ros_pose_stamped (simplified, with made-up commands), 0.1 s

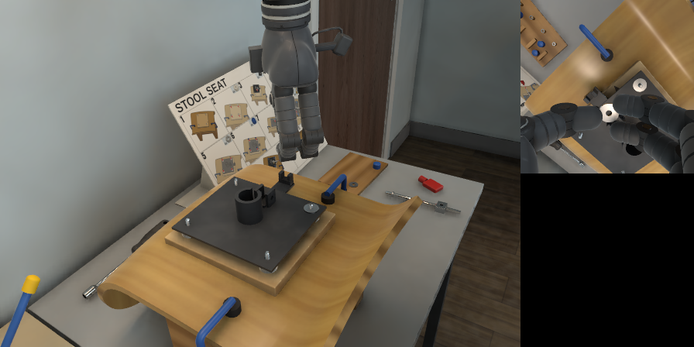R 412 -642 303, -1 -1 -100, 13 99 -1, 8, tips 0 -17 158, 15 15 160, -15 14 160. Base. Camera 601 -107 625, -21 -81 -54, -95 29 -7
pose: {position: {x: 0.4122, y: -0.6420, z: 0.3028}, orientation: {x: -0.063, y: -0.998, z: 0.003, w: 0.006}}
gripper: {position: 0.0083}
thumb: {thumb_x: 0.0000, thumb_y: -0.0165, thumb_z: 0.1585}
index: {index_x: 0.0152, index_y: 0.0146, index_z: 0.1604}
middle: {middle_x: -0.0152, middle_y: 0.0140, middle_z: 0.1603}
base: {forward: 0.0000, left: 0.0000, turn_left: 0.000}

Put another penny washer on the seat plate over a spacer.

pose: {position: {x: 0.4462, y: -0.5995, z: 0.2995}, orientation: {x: -0.063, y: -0.998, z: -0.001, w: 0.002}}
gripper: {position: 0.0000}
thumb: {thumb_x: 0.0000, thumb_y: -0.0134, thumb_z: 0.1567}
index: {index_x: 0.0152, index_y: 0.0110, index_z: 0.1587}
middle: {middle_x: -0.0152, middle_y: 0.0104, middle_z: 0.1586}
